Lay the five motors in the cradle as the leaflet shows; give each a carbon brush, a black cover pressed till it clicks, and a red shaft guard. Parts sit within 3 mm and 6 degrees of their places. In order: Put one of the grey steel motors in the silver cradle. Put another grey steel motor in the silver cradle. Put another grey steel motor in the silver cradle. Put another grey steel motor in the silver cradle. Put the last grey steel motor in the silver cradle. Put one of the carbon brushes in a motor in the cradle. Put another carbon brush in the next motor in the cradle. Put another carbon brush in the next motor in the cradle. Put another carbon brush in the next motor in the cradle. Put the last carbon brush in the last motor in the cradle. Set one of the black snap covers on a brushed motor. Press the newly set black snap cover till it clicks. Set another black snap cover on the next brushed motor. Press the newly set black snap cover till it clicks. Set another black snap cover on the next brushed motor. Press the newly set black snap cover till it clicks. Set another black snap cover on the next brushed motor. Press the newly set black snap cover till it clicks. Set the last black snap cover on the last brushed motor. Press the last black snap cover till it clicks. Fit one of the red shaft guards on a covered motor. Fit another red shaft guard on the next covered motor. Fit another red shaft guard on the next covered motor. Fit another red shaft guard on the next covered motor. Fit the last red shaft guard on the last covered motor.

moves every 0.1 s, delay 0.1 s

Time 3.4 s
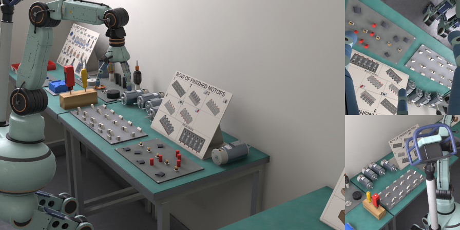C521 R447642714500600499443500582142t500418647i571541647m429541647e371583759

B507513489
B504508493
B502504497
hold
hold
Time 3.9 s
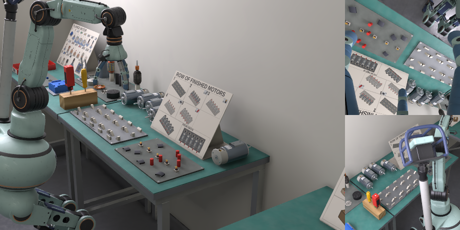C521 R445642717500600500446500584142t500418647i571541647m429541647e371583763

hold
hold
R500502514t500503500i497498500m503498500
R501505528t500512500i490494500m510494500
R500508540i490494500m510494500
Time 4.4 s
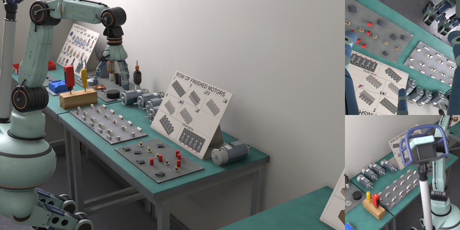C521 R445643721500600500446500584142t500420647i569540647m431540647e369583765

R501512548501501500500t500510499i491495499m509495499
R501515552t500507499i491495499m509495499
R501517552502500501500t500506500i496498500m504498500
R501518553t500506500i496498500m504498500
R502518552t500502502i489494501m511494501
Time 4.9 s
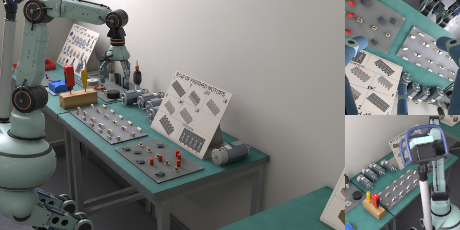C521 R446650748499600500446499584113t500435646i556532647m444532647e362581769

R501518552502501500500t500499500i498499500m502499500
R501519552t500499500i497498500m503498500
R501519553t500502499i504502499m496502499
R502519552502500501500i503502500m497502500
R502520551
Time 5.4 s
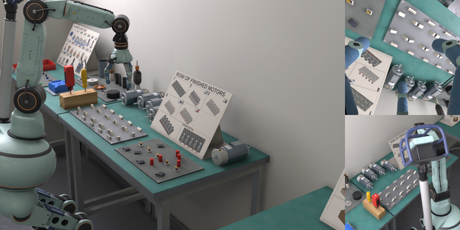C521 R446660776499600501447498585105t500437647i552530647m448530647e363582769

R502520552
R501520552502501500500
R501519551
R502520551
R503520552502500500500
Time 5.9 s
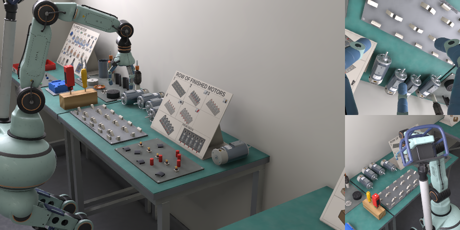C521 R447671805498600502448497585108t500438647i554531647m446531647e371584773

R502520553
R502520553502501501500
R502520551
R502520551
R502520553502500500500
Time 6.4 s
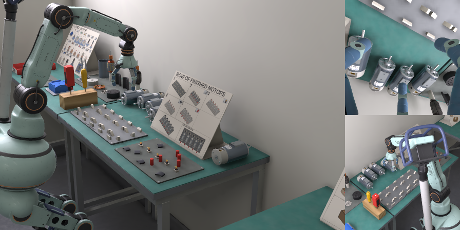C521 R447682833497600504448495585108t500438647i554531647m446531647e383591785

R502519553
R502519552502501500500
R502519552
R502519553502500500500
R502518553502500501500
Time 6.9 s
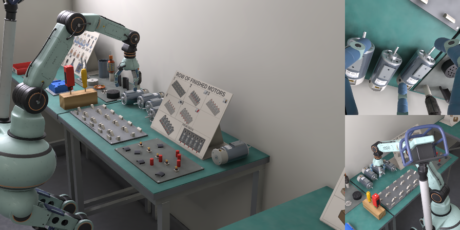C521 R448692862496600505449494586108t500438647i554531647m446531647e392603802

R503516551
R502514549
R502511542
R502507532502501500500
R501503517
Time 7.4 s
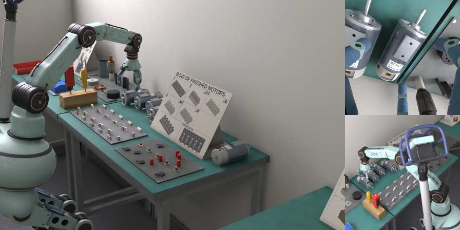C521 R448700887495600506449492586108t500438647i554531647m446531647e398620817

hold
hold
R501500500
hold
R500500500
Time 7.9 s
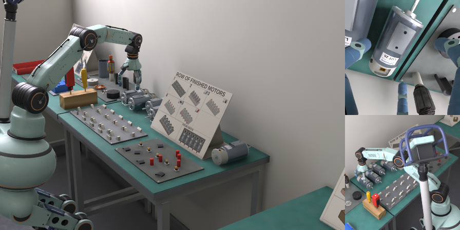C521 R448700890495600508450491586108t500438647i554531647m446531647e398621818

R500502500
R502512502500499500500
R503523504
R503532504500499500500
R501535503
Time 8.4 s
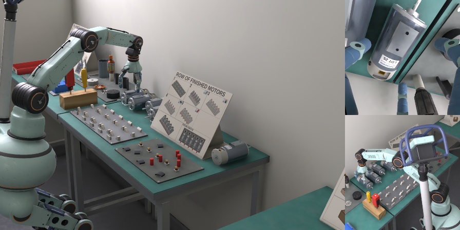C521 R449707891495600507449491585108t500438647i554531647m446531647e400626820

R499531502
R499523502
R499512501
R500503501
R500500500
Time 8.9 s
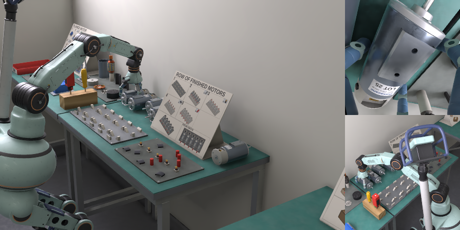C521 R449719892495600508448491585108t500438647i554531647m446531647e401629822

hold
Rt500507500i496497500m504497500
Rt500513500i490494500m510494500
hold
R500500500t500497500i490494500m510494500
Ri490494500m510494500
